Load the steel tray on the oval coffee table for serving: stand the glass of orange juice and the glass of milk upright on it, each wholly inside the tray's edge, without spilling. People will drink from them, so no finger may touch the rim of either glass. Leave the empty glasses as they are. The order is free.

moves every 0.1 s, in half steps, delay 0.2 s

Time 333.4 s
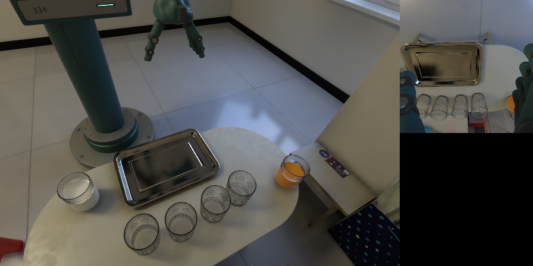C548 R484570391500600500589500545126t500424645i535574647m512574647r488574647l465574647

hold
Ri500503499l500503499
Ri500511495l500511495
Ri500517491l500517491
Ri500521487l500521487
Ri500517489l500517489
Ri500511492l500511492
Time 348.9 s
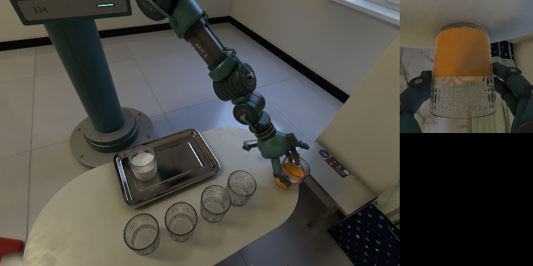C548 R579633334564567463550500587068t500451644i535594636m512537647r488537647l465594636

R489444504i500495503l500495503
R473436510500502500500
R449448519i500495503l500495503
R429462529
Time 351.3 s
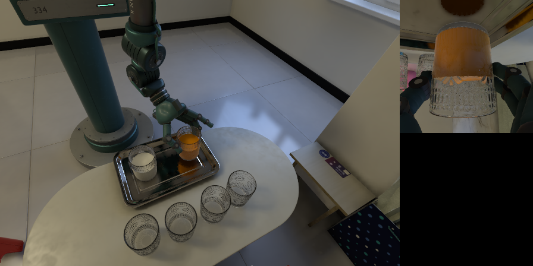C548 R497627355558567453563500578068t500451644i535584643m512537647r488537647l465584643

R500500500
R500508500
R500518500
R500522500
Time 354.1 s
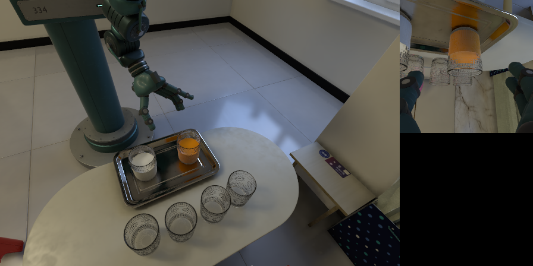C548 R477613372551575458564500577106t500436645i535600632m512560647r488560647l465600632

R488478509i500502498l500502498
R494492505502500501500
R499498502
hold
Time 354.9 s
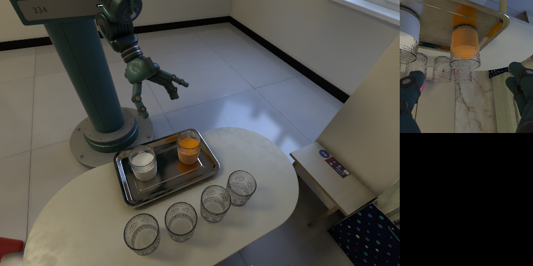C548 R473606375549578460564500577105t500437645i535603629m512560647r488560647l465603629

hold
hold
hold
hold
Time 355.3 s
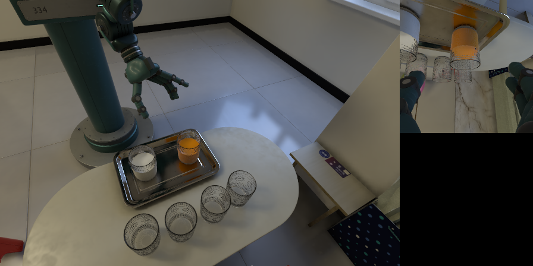C548 R473606375549578460564500577105t500437645i535603629m512560647r488560647l465603629

hold
hold
hold
hold
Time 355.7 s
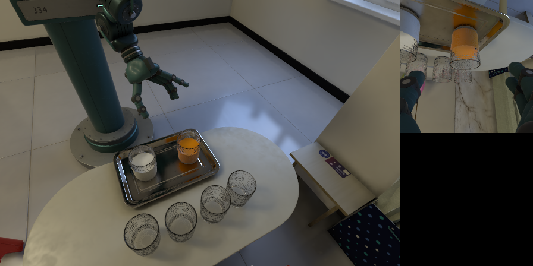C548 R473606375549578460564500577105t500437645i535603629m512560647r488560647l465603629

hold
hold
hold
hold
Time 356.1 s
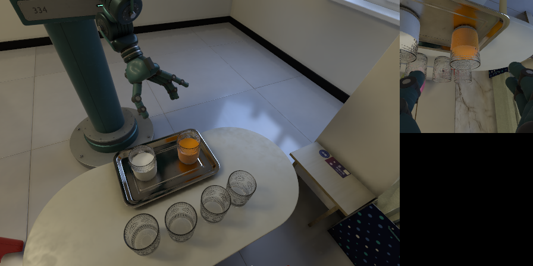C548 R473606375549578460564500577105t500437645i535603629m512560647r488560647l465603629

done
